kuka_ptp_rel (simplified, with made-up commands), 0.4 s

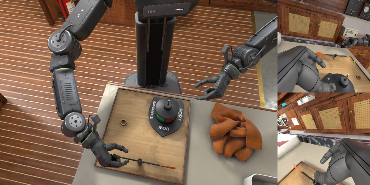R joints 64 44 -73 56 140 -38 -7, 673 -222 123, -1 85 -53, 100 0 0, 11, tips 13 22 104, 14 54 104, 5 37 62, -8 34 55, -18 33 50. L joints 97 57 -117 118 47 -8 105, 486 60 182, -14 -81 -57, -99 17 0, 24, tips 13 -14 104, 13 -64 105, 5 -36 62, -9 -33 55, -18 -33 50. Torso joints 742. Base. Camera 878 -192 842, -53 5 -85, 11 99 -1

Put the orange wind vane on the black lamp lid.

R: PTP_REL {A1 -2.63, A2 -2.08, A3 2.15, A4 -3.20, A5 0.40, A6 -0.66, A7 -3.37}
R: GRIP(13.9)
R: SET_thumb({thumb_x -2.0, thumb_y -16.4, thumb_z 4.7})
R: SET_index({index_x -3.2, index_y 20.7, index_z 6.8})
R: SET_middle({middle_x 0.0, middle_y -0.2, middle_z 1.9})
R: SET_ring({ring_x 0.0, ring_y 0.1, ring_z 1.9})
R: SET_little({little_x 0.0, little_y 0.1, little_z 2.0})
L: GRIP(24.3)
